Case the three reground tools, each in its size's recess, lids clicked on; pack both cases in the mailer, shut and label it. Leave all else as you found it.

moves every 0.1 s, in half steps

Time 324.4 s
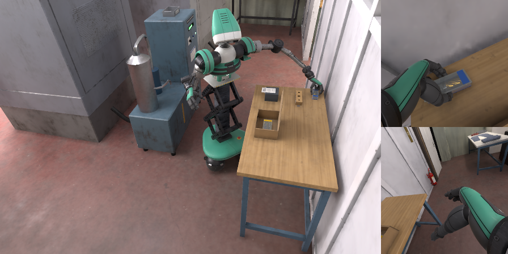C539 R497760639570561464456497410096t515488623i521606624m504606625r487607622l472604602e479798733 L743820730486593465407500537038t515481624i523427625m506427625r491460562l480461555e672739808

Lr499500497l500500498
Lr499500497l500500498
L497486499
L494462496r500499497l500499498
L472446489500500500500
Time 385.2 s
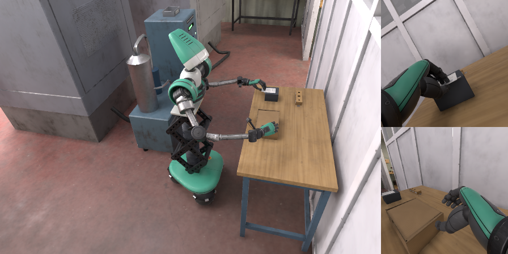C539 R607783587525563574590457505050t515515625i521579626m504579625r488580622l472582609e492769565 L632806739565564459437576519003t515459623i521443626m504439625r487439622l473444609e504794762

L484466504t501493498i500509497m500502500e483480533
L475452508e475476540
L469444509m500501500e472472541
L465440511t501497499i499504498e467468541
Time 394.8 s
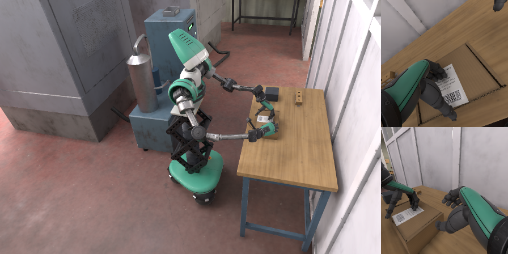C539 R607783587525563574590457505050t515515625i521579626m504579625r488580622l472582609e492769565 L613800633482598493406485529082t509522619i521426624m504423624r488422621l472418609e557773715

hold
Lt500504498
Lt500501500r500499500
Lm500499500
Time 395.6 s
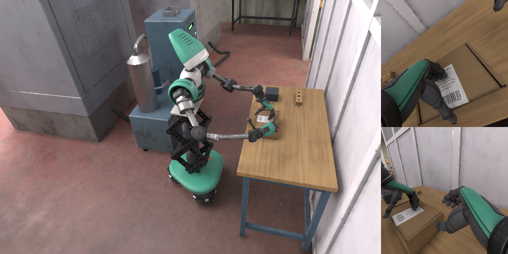C539 R607783587525563574590457505050t515515625i521579626m504579625r488580622l472582609e492769565 L613800633482598493406485529087t509527616i521426624m504423624r488421621l472418609e557773714

L506498499t500498501r500499500
L513498498
L516498496t500498501
L515496495
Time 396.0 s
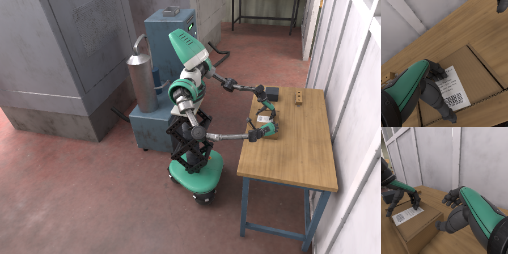C539 R607783587525563574590457505050t515515625i521579626m504579625r488580622l472582609e492769565 L614800633481598493406484529085t508525616i521426624m504422624r488420621l472418609e558772713

L510492497
L504486500t500499501m500501500
L502480504
L504480507
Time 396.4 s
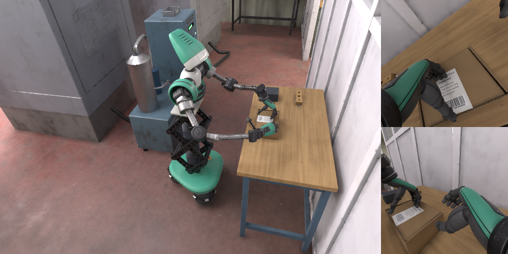C539 R607783587525563574590457505050t515515625i521579626m504579625r488580622l472582609e492769565 L616797632482598493406484529083t508523618i521426624m504423624r488420621l472418609e559770712

L505494511t500502499
L505510509t500503498
L503524505
L502530504
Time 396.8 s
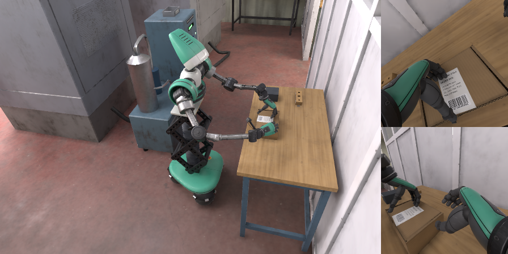C539 R607783587525563574590457505050t515515625i521579626m504579625r488580622l472582609e492769565 L617798634482598493406484529085t509525616i521426624m504423624r488420621l472418609e559771713

L501522502t500499501
L498508501t500498501
L498496501t500499501m500498501
L499484498t500502499m500499501
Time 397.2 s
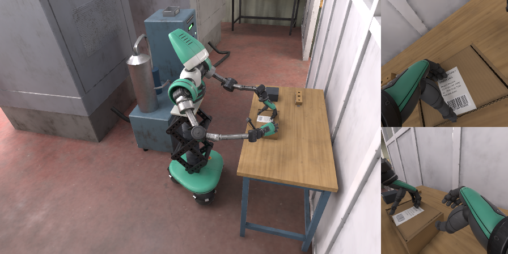C539 R607783587525563574590457505050t515515625i521579626m504579625r488580622l472582609e492769565 L617800634482598493406485529083t509523618i521426624m504423624r488420621l472418609e558772714

L495474485t500502499
L489476470t500504498
L487492462500502500500
L488508463
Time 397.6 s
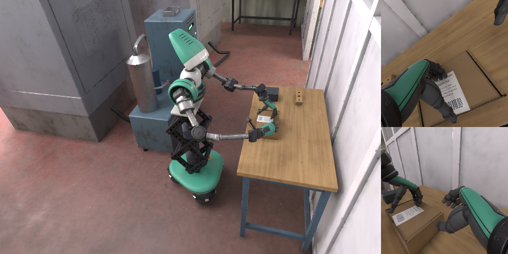C539 R607783587525563574590457505050t515515625i521579626m504579625r488580622l472582609e492769565 L616796629481598493406484530085t509525617i521426624m504423625r488420621l472418609e559769709

L493522477
L498530492
L498524501
L498508501
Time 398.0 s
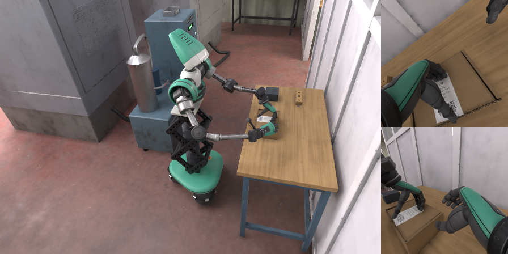C539 R607783587525563574590457505050t515515625i521579626m504579625r488580622l472582609e492769565 L615800626482598493406485530085t509525617i521426624m504424624r488421621l472418609e558770707

L498496501
L495484503
L481476507
L464478514
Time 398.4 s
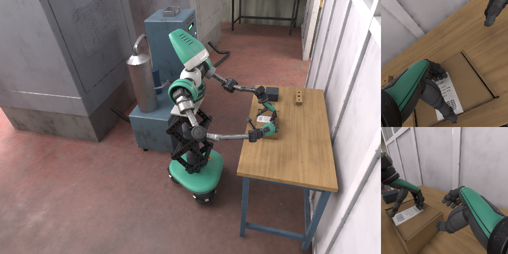C539 R607783587525563574590457505050t515515625i521579626m504579625r488580622l472582609e492769565 L614798626482598493406485530085t509525617i521426624m504423625r488420621l472418609e558770708

L454492515e493518526
L455508514e498514532
L471524508e502506530
L490532503e500504518
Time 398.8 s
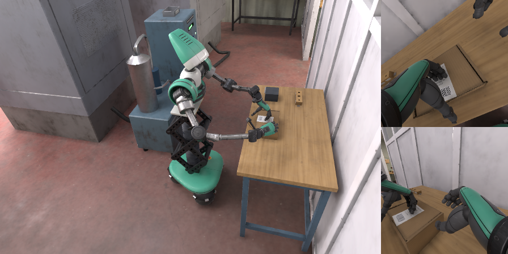C539 R607783587525563574590457505050t515515625i521579626m504579625r488580622l472582609e492769565 L605798629482598493406485530085t509525617i521426624m504423625r488420621l472418609e557773714

L500520500
L500506500
L498494501
L496482502
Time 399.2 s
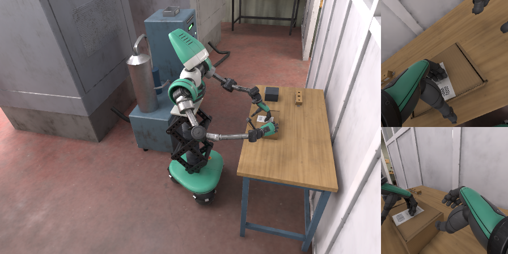C539 R607783587525563574590457505050t515515625i521579626m504579625r488580622l472582609e492769565 L605800629482598493406485530085t509525617i521426624m504423624r488420621l472418609e557773715

L482474505
L467476510e506498520
L458492515e506498530
L460508514e501506529
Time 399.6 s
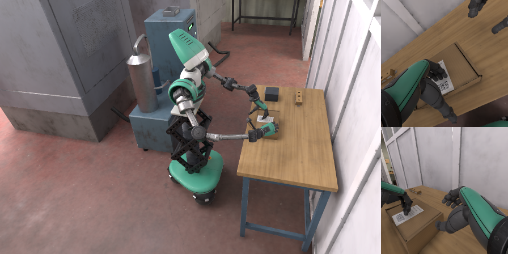C539 R607783587525563574590457505050t515515625i521579626m504579625r488580622l472582609e492769565 L601796630482598493406485530086t509526617i521426624m504423625r488420621l472418609e558773718

L475524508e494512519
L490532503
L500522500
L500506500
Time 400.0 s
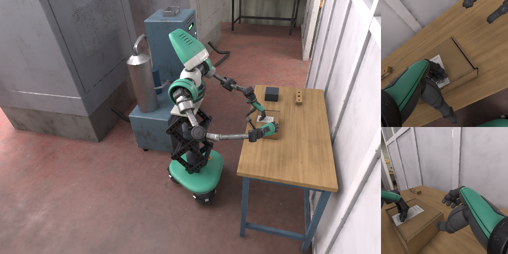C539 R607783587525563574590457505050t515515625i521579626m504579625r488580622l472582609e492769565 L596800632482598493406485530085t509526617i521426624m504424624r488421621l472418609e557775721

L498492501
L499480503
L505472515
L509478531
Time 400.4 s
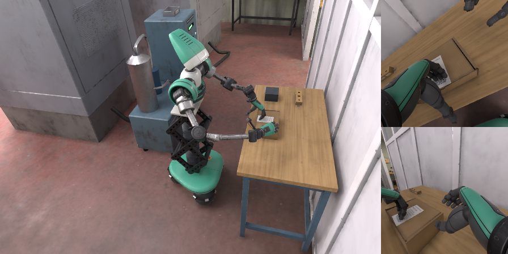C539 R607783587525563574590457505050t515515625i521579626m504579625r488580622l472582609e492769565 L596797633482598493406484530086t509526617i521426624m504423625r488420621l472418609e558774721

L511492539
L512510537
L507524523
L505530509
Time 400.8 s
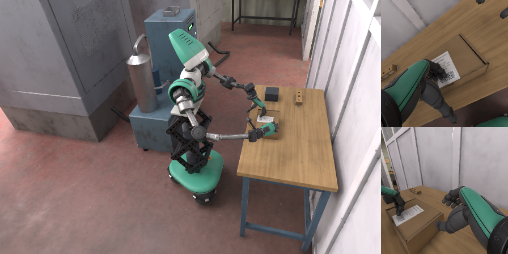C539 R607783587525563574590457505050t515515625i521579626m504579625r488580622l472582609e492769565 L598797640482598493406484530086t509526617i521426624m504423625r488420621l472418609e557775727

L500522500
L499506498
L497492499
L502480499
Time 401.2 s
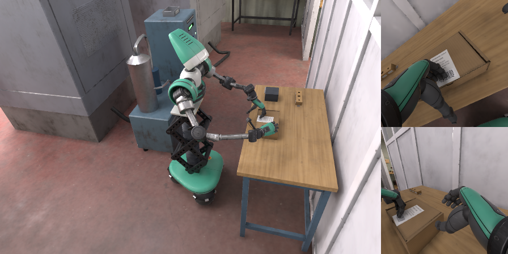C539 R607783587525563574590457505050t515515625i521579626m504579625r488580622l472582609e492769565 L598800640482598493406485530086t509526616i521426624m504423624r488420621l472418609e557776727

L518472495
L533476490
L540492486
L540508486
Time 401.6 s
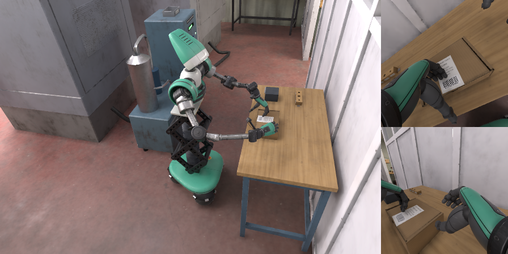C539 R607783587525563574590457505050t515515625i521579626m504579625r488580622l472582609e492769565 L604796638481598493406484530086t509526616i521426624m504423625r488420621l472418609e559772724

L525524492
L510530497
L501522502
hold
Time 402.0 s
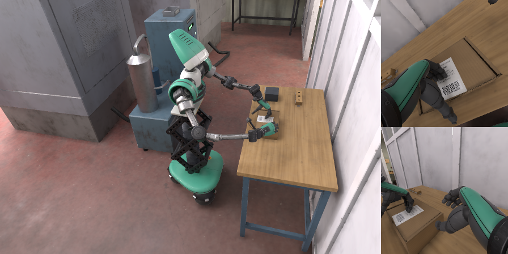C539 R607783587525563574590457505050t515515625i521579626m504579625r488580622l472582609e492769565 L608800637482598493406484530085t509526616i521426624m504424624r488421621l472418609e559773722

L498494501
L498482501
L498474501
L498476501
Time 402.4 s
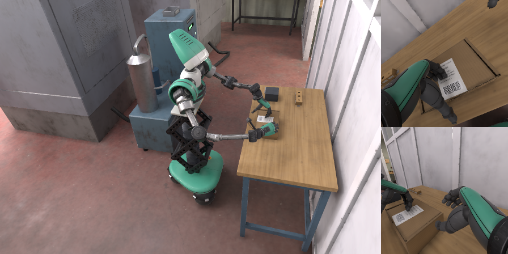C539 R607783587525563574590457505050t515515625i521579626m504579625r488580622l472582609e492769565 L608798637482598493406484530086t509526616i521426624m504423625r488420621l472418609e560772722

L498484501
hold
hold
hold
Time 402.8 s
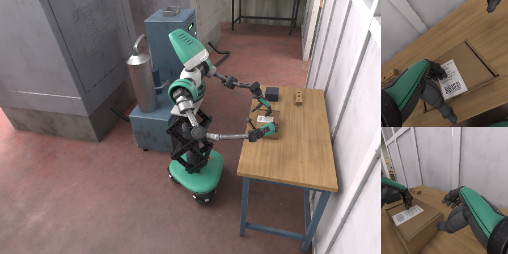C539 R607783587525563574590457505050t515515625i521579626m504579625r488580622l472582609e492769565 L608795637481598493406484530086t509526616i521426624m504423625r488420621l472418609e560771722

R485492492 L501476502t506481508i500484501m500488501r500490500l500490500e510486502
R467480483 L501450506t506476508
R448468473e450482472 L503434532t505478506
R434462468e439476468 L505434558t502486502
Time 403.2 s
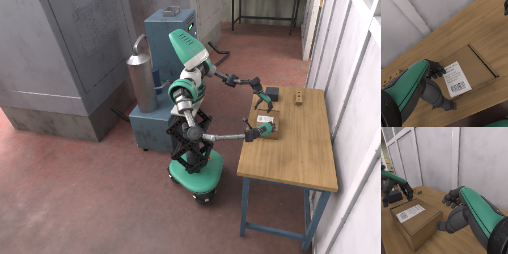C539 R599779583526563573590457505050t515515625i521579626m504579625r488580622l472582609e485768561 L608785641482598493406485530076t514503624i521411626m504412626r488411621l473410609e562768723

R429460467e434474468 L509432574t501498501i500501500
R433462469 L510434576t501496501i500504500m500501500
R448470473 L510436573t500497500i499500500m500499500
R463478481 L510438569t500498499i500499500
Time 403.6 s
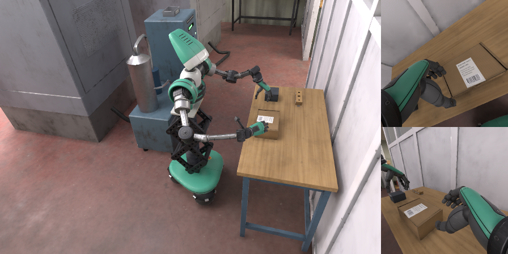C539 R587772577526563573590457505050t515515625i521579626m504579625r488580622l472582609e472762556 L610773655482598493406485530071t515498625i521413626m504412626r488410621l473410609e564764733

R481488489 L508450555t500499499
R494494496 L507466539t500502500
L504482521t500496501i500502500m500502500
Lt500498500i500499500m499500500
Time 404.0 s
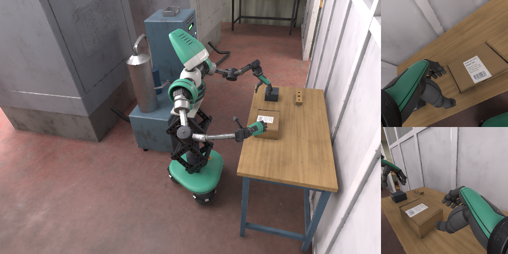C539 R585770576525563574590457505050t515515625i521579626m504579625r488580622l472582609e470761555 L611765664482598493406484530070t515497625i521412626m504411626r488410621l473410609e565761737

hold
Lm500499500
hold
hold
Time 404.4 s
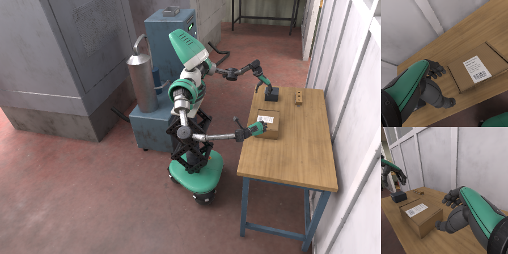C539 R585770576525563574590457505050t515515625i521579626m504579625r488580622l472582609e470761555 L611765664481598493406484530070t515496624i521411626m504411626r488410621l473410609e565761737

hold
hold
hold
hold
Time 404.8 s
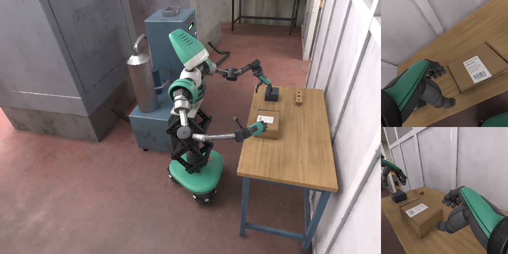C539 R585770576525563574590457505050t515515625i521579626m504579625r488580622l472582609e470761555 L611765664481598493406484530070t515496624i521411626m504411626r488410621l473410609e565761737

done
